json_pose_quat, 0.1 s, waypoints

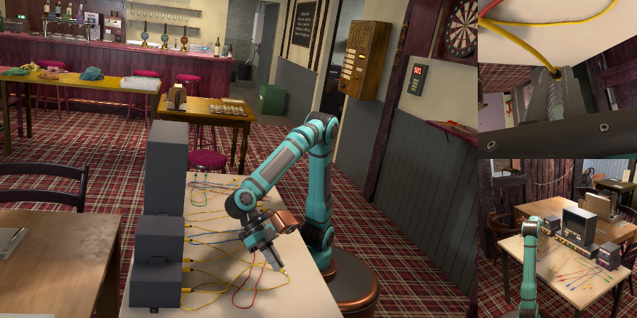R 540 561 75, -43 61 -67, -82 -58 1, 11. Camera 1056 1527 767, -32 -89 -32, -95 30 12
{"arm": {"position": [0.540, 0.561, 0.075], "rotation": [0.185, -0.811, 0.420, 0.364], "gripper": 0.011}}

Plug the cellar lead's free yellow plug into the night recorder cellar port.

{"arm": {"position": [0.572, 0.513, 0.075], "rotation": [0.254, -0.716, 0.565, 0.322], "gripper": 0.000}}
